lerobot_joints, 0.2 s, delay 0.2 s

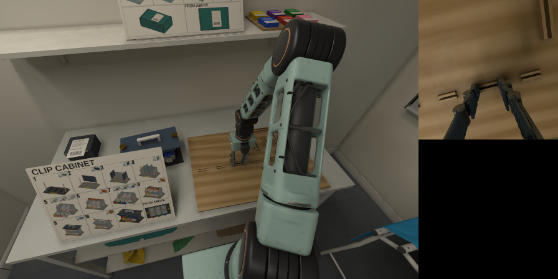R joints 26 45 13 111 -22 26 5, 467 -126 32, 0 -1 -100, -2 -100 1, 40. Torso joints 425. Base. Head -12 47. Camera -2 117 741, 66 -14 -73, -21 -98 0
{"j1.pos": 25.9, "j2.pos": 44.8, "j3.pos": 12.6, "j4.pos": 111.0, "j5.pos": -22.3, "j6.pos": 26.3, "j7.pos": 4.6, "grip.pos": 29, "t1.pos": 425.2, "forward.pos": 0.0, "left.pos": 0.0, "turn_left.pos": 0.0, "pan.pos": -12.1, "tilt.pos": 47.2}

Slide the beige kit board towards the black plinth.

{"j1.pos": 26.0, "j2.pos": 44.5, "j3.pos": 13.5, "j4.pos": 111.4, "j5.pos": -21.7, "j6.pos": 26.3, "j7.pos": 4.4, "grip.pos": 22, "t1.pos": 425.4, "forward.pos": 0.0, "left.pos": 0.0, "turn_left.pos": 0.0, "pan.pos": -12.1, "tilt.pos": 47.2}
